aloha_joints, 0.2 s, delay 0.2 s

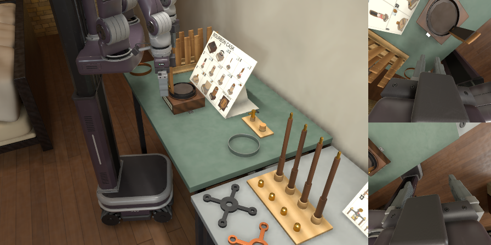R joints 48 5 19 124 0 33 -48, 249 -402 1109, 0 0 -100, 0 -100 0, 94. L joints -28 6 26 131 3 17 -14, 272 70 1053, -1 -1 -100, -65 -76 1, 24. Torso joints 827. Base. Camera 299 -1392 1684, 1 80 -60, 100 -4 -4
[-0.495, 0.107, 0.449, 2.286, 0.046, 0.302, -0.250, 0.26, 0.846, 0.079, 0.328, 2.157, 0.000, 0.577, -0.846, 1.00, 0.827, 0.000, 0.000, 0.000]

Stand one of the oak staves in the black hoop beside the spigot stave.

[-0.046, 0.122, 0.491, 2.310, 0.004, 0.219, -0.200, 0.29, 0.845, 0.078, 0.328, 2.158, -0.002, 0.576, -0.844, 1.00, 0.827, 0.000, 0.000, 0.000]
